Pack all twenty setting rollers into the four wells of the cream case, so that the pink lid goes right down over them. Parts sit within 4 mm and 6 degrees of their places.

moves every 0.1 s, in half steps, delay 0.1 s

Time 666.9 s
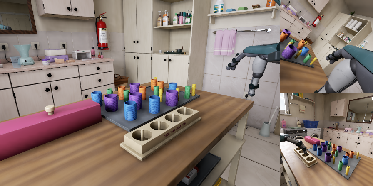C518 R577529373490588546491453588096t515488623i524605624m506606625e579433386

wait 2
Ri501500500
Ri502500500m501500500
Rm502500500
Rm502500500
hold
Ri501500500
hold
Rt500501500i500499500m500499500
R499500502t500511501i500485501m500488500
R497498505t500513501i500485501
R493496510498498499500t500514501i500487500m500488500
R490494515496496498500t500513500i500489500m500488500
R487492523494496499500t500513500i500488500m500488500
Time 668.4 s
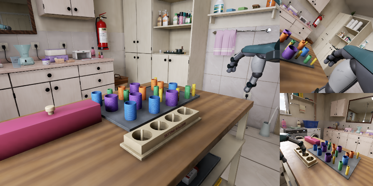C518 R575528374490589545490454588069t515505625i524587625m506590625e578430386

R482490529492496498500t500512500i500488500m500488500
R478486536490494498500t500511500i500488500m500488500
R473484543490492498500t500510500i500488500m500488500
R471482548488492497500t500509500i500495500m500488500
R468480553487492496500t500508500i500495500m500495500
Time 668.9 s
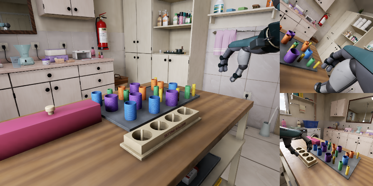C518 R570525384489592537484462591033t515522625i524569626m506571626e573413387

R467478555487492496500t500503500m500496500
R467480555487492496500t500499500i500499500m500499500
R465480554487492496500t500504499i500497499m500495499
R465480554487494496500t500501500i500499500m500499500
R467478555487494496500t500505499i500498499m500498499
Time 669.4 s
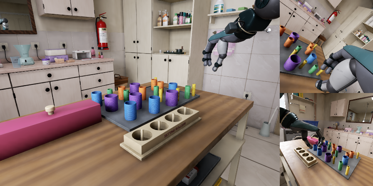C518 R561520398491596525476474594024t515527624i524565625m506566625e569392383

R467480555487494494500t500501500i500501500m500501500
R467480555487494494500
R465480554488494497500
R465480554488496497500t500499500
R465480554487496496500
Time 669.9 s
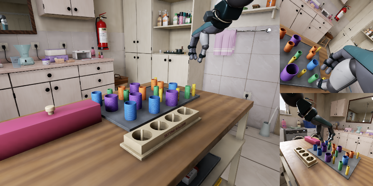C518 R552516411494599514471485595024t515528624i524566625m506566625e567380377

R468480553487494494500
R470482550489494495500
R472484544491496496500
R475486539490498498500
R480488533493498497500
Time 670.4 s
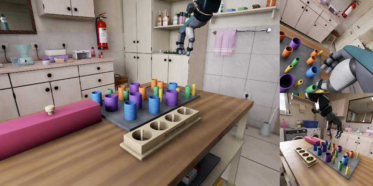C518 R545511423498600504467496594024t515527624i524566625m506566625e566375375

R483490525495498497500
R490492517496498498500
R492496512
R497498505498500499500
hold
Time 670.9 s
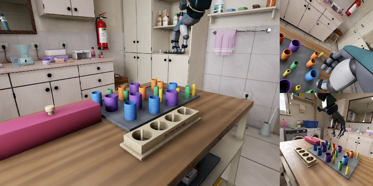C518 R542510427500600500466500594024t515527624i524566625m506566625e566374374

hold
R500500500
R500504500
R500514500e500516500
R500530500e500530500
R500544500e500542500
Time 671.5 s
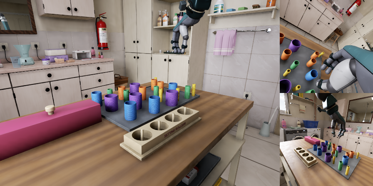C518 R542512427500600500466500594024t515527624i524566625m506566625e565377374

R499552502e498552504
R500552500e498552504
R500546500e499546502
R501542498e500542500
R501542498e500542500
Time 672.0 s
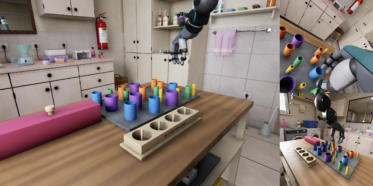C518 R542524428500600500466500594024t515527624i524566625m506566625e565390375

R500540500e500542500
R500542500e500542500
R500542500e500542500
R500542500e500542500
R500540500e500540500
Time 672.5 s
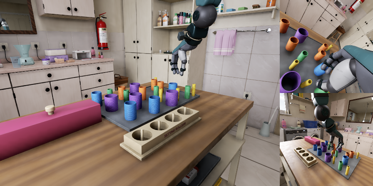C518 R542535427500600500466500594024t515527624i524566625m506566625e565400375

R500536500e501536498
R500524500e501528494
R500510500
hold
hold
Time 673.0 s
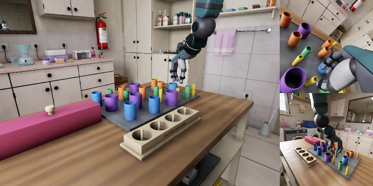C518 R542542427500600500466500594024t515527624i524566625m506566625e566406374

hold
hold
R498512499
R499524497
R499536497
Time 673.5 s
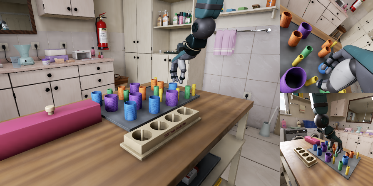C518 R542544427500600500466500594024t515527624i524566625m506566625e565408375

R499542497
R498542499502500501500
R498536499t500504500i500496500m500496500
R500524500
R500512500t500504500i500496500m500496500
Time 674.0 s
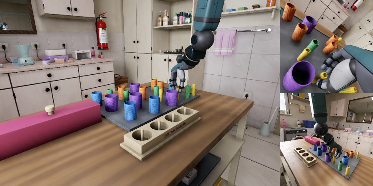C518 R542553427500600500466500594021t515529624i524564625m506565625e564415378

R500506500t500503500i500496500m500496500
Rt500503500i500496500m500496500
Rt500503500i500496500m500495500
Rt500504500i500496500m500495500
Rt500499500i500496500m500501500
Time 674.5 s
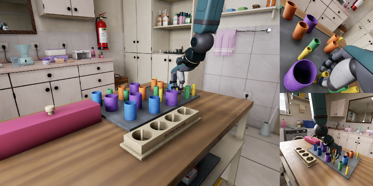C518 R542554427500600500466499594011t515533624i524558625m506559626e564417378

R501500498i500495500
R501498498i500495500
R500490500t500503500i500500499m500498500
R500480500t500506499i499500499m500496499
R500460500
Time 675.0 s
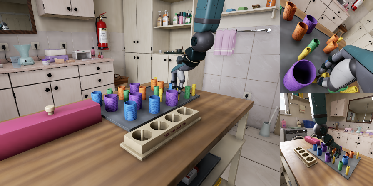C518 R542552427500600500466499594008t516533624i524554625m506559626e564415378

R500442500
R496428494500498500500
R492426485500496500500t500504499i500499500m500496499
R477440460498492499500t500505499
R463460434498488499500m500496498
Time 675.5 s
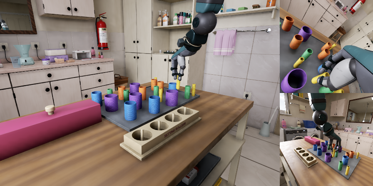C518 R540536423500600501463499593007t516534624i523554625m506559626e565400370

R455480414500482500500t500506498i500498499
R449494407500480500500t500507498m500495498
R448500404500480500500
R447502402498478499500m500494498
R447500402498476499500
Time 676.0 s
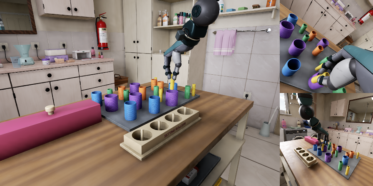C518 R528533400500600501448499585006t516535624i523553624m507559626e556394361

R444500403500476500500
R444502403499476502500
R445502401497474501500
R445500401498472499500
R445500401500470500500
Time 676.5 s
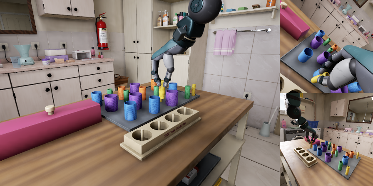C518 R517533378500600500431500573006t516535624i523553624m507559626e547393353

R444500400499470502500
R445502401499472502500
R449504407497472501500
R455508417498474499500
R466516437498480499500
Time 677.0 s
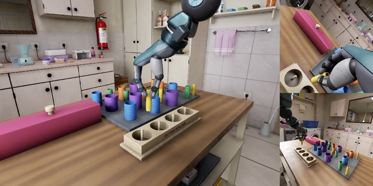C518 R503534352501600501414500551006t516535624i523553624m507559626e534393338

R476522458499488502500
R487520476
R494512490
hold
hold
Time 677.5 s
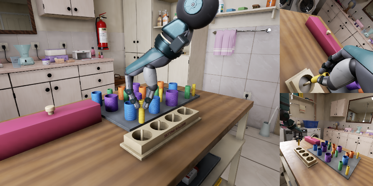C518 R500538346500600500411500546006t516535624i523553624m507559626e530397335

hold
R501502498501496498500
R501504498503494499500
R499508497504492500500
R499510497507490499500
R500512496507490499500
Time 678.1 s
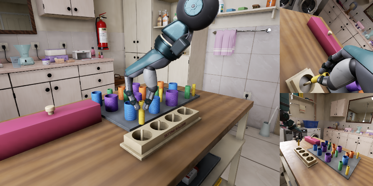C518 R500539346500600503409499542006t516535624i523553624m507559626e528398335

R500512496507490499500
R500510496507490499500
R500510496507490499500
R500514496505492498500t499507498i500500501m499493497
R499518497
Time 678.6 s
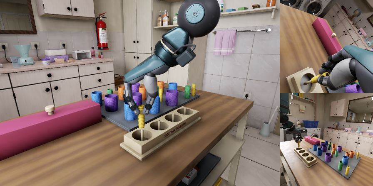C518 R500542345501600509406498534006t516535624i523553624m507559626e526402335

R498524499
R500530500
R500536500
R500540500
R500534500
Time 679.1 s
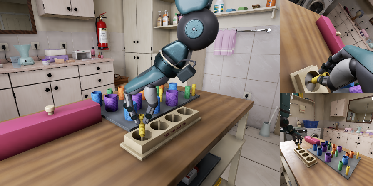C518 R500549345501600509406498533006t516535624i524553625m506559626e522410337

R500522500t499505499m500495498
R500510500t500502500m500498500
Rt500499500i500501500m500501500
Rt500497500i500504500m500503500
R500502500t500495499i500506500m500505499
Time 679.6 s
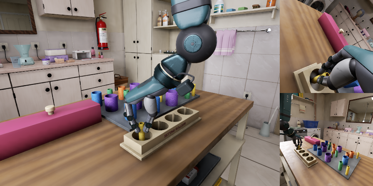C518 R500553345501600510406498533007t516534625i524553625m506559626e520413338

Rt500491499i500512500m500508499
Rt499495500m500506499
Rm500503500
hold
Rt500501500i500501500
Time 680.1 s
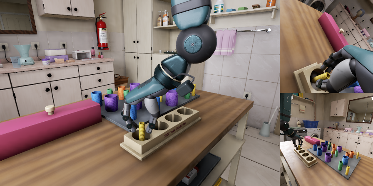C518 R500553345501600510406498533025t515526624i524566625m506567625e520413338

Rm500499500
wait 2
R500488500
R500472500t500496500i500505500m500505500
R503452504
R508442511500504500500t500496500
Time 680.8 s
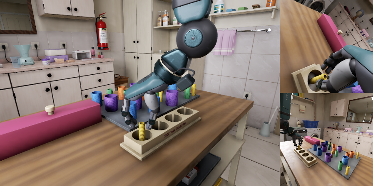C518 R500548345501600510406498533031t515524624i524570625m506570625e523408337

R523450535500514500500m500501500
R541466564497524501500
R551484584497532501500
R557494594497534501500
R560500597498534499500
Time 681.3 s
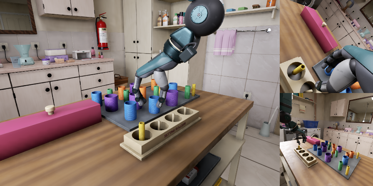C518 R510540361502600507415498552034t515523624i524571625m506571625e534400346

R561500600497534501500
R561500600497536501500
R563500601497534501500
R564500599499532502500
R564500599499532502500
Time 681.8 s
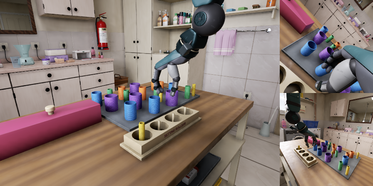C518 R524540385503600504434499575034t515523624i524571625m506571625e548400360

R564500599499530502500
R564500599499530502500
R564500597499528502500
R564500597499526502500
R563498596499526502500
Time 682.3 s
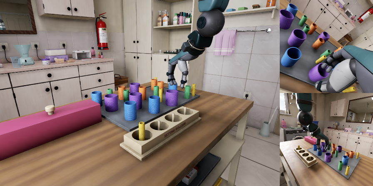C518 R539540410502600502456499590034t515523624i524571625m506571625e561401369

R563498596499524502500
R563500592499522502500
R558504587499520502500
R548510572499516502500
R536516550500510500500
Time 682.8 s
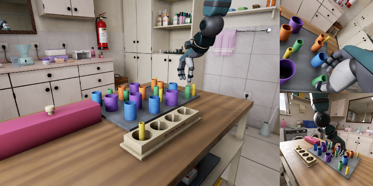C518 R552541431500600500473500596034t515523624i524571625m506571625e570405375

R520514527500506500500
R509510509
hold
R500502500
hold
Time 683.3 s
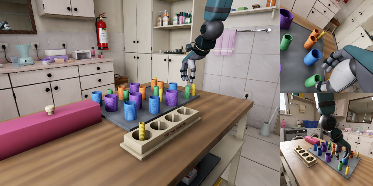C518 R555544436500600500477500597034t515523624i524571625m506571625e573409378

hold
R501510498
R501520498
R500528500
R500532500
R500534500
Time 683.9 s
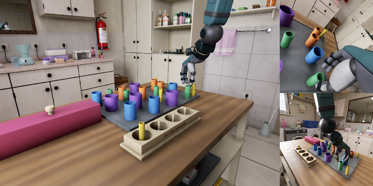C518 R556549436500600500477500597034t515523624i524571625m506571625e573413380

R500530500t500505500i500496500m500495500
R500522500
R500512500i500496500m500495500
Rt500504500i500496500m500495500
Ri500496500m500495500
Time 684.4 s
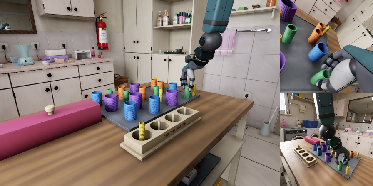C518 R556554436500600500477500597023t515528624i524566625m506565625e572417381

Rt500503500i500496500m500495500
Rt500499500i500496500m500501500
Ri500496500
Rt500499500i500498500
R500498500t500506499m500496499
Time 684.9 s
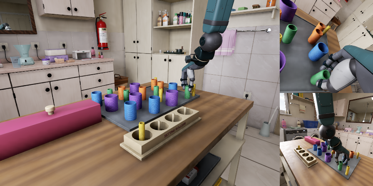C518 R556554436500600500477500597021t515527624i524562626m506565626e572417381

R500490500m500495499
R500480500i500500499
R500460500i500499499
R498440499t501506499i500498499
R493428488500498500500
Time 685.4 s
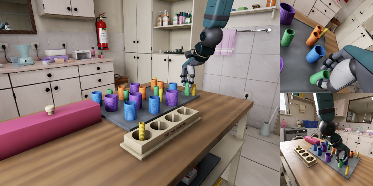C518 R555546436500600500477500597019t515528624i524562625m506563626e573411379

R483426474500494500500m500496499
R471436453500490500500
R460452435500488500500t500507498i499497499
R449470420500484500500t500508498m500495498
R444484413498482499500
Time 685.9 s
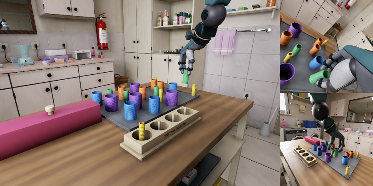C518 R548531423500600501468499595018t516529624i524562625m507563626e570396369

R441494410498480499500
R440500407500480500500
R438502406499478502500
R436502406497476501500
R437500404498474499500
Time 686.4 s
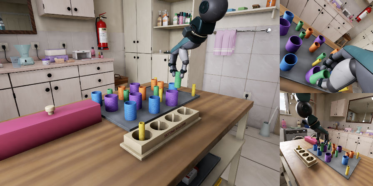C518 R535531401500600501453499588018t516529624i524562625m507563626e561392362

R439500405500474500500
R439502405499474502500
R437502404499472502500
R436500403498470499500
R437500404498470499500
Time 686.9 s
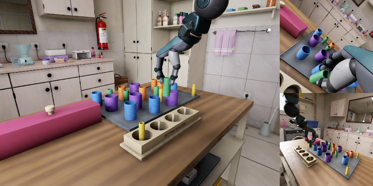C518 R519531375501600501431500572018t516529624i524562625m507563626e547390350

R437500404499470502500
R437500404499470502500
R440502407499470502500
R447502417498474499500
R458506434498480499500
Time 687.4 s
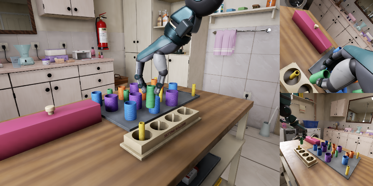C518 R505531352501600501415500552018t516529624i524562625m507563626e536390337

R470508452499486502500
R482508472499492502500
R491508487
hold
R498502499
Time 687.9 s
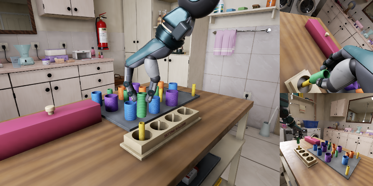C518 R501533346500600500411500546018t516529624i524562625m507563626e532392334

hold
hold
R500504500501498498500
R500506500503494499500
R498510499505492498500
R498514499506490496500
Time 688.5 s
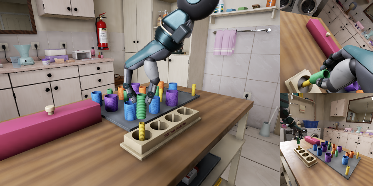C518 R500534346501600502410500543018t516529624i524562625m507563626e531393334

R500516500506490496500
R501514498506490496500
R498514499504492497500
R498518499
R500524500501498498500
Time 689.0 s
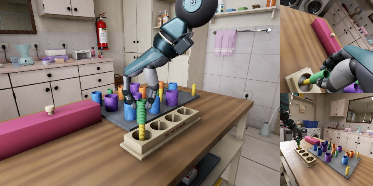C518 R500538346504600506407501536018t516529624i524562625m507563626e529397335

R500528500
R500536500t499508498i500498500m499494497
R500544500
R500548500
R500544500t499505499i500499500m500496499
